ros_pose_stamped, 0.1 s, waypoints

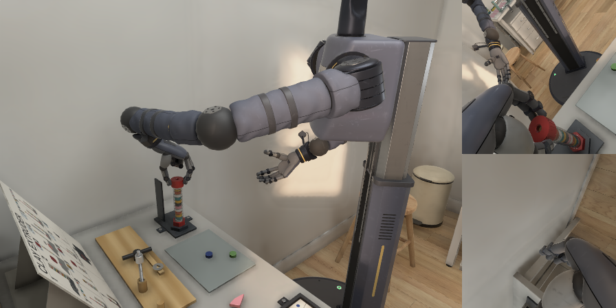R 272 -201 96, 94 32 11, 20 -25 -95, 96, tips 15 -12 123, 21 106 124, 4 106 125, -13 107 122, -28 104 102. L 529 113 170, 0 0 -100, 90 43 0, 31, tips 15 -24 124, 23 -69 125, 6 -70 125, -10 -43 56, -22 -42 51. Base. Camera 279 1027 638, 9 -92 -38, -100 -10 0
right_pose: {position: {x: 0.2721, y: -0.2014, z: 0.0955}, orientation: {x: -0.592, y: 0.303, z: -0.522, w: 0.534}}
right_gripper: {position: 0.0960}
right_thumb: {thumb_x: 0.0150, thumb_y: -0.0120, thumb_z: 0.1231}
right_index: {index_x: 0.0211, index_y: 0.1057, index_z: 0.1242}
right_middle: {middle_x: 0.0040, middle_y: 0.1063, middle_z: 0.1253}
right_ring: {ring_x: -0.0125, ring_y: 0.1067, ring_z: 0.1216}
right_little: {little_x: -0.0281, little_y: 0.1044, little_z: 0.1022}
left_pose: {position: {x: 0.5290, y: 0.1131, z: 0.1701}, orientation: {x: 0.534, y: 0.845, z: 0.000, w: 0.002}}
left_gripper: {position: 0.0309}
left_thumb: {thumb_x: 0.0150, thumb_y: -0.0236, thumb_z: 0.1243}
left_index: {index_x: 0.0233, index_y: -0.0687, index_z: 0.1247}
left_middle: {middle_x: 0.0058, middle_y: -0.0704, middle_z: 0.1253}
left_ring: {ring_x: -0.0099, ring_y: -0.0432, ring_z: 0.0558}
left_little: {little_x: -0.0220, little_y: -0.0421, little_z: 0.0509}
base: {forward: 0.0000, left: 0.0000, turn_left: 0.000}

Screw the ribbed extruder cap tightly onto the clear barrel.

right_pose: {position: {x: 0.2721, y: -0.2013, z: 0.0955}, orientation: {x: -0.592, y: 0.301, z: -0.523, w: 0.534}}
right_thumb: {thumb_x: 0.0149, thumb_y: -0.0120, thumb_z: 0.1231}
left_pose: {position: {x: 0.5285, y: 0.1124, z: 0.1686}, orientation: {x: 0.369, y: 0.929, z: 0.001, w: 0.002}}
left_gripper: {position: 0.0399}
left_thumb: {thumb_x: 0.0151, thumb_y: -0.0181, thumb_z: 0.1244}
left_index: {index_x: 0.0235, index_y: -0.0739, index_z: 0.1249}
left_middle: {middle_x: 0.0058, middle_y: -0.0756, middle_z: 0.1253}
left_ring: {ring_x: -0.0100, ring_y: -0.0435, ring_z: 0.0556}
left_little: {little_x: -0.0217, little_y: -0.0422, little_z: 0.0511}
base: {forward: 0.0003, left: 0.0000, turn_left: 0.000}
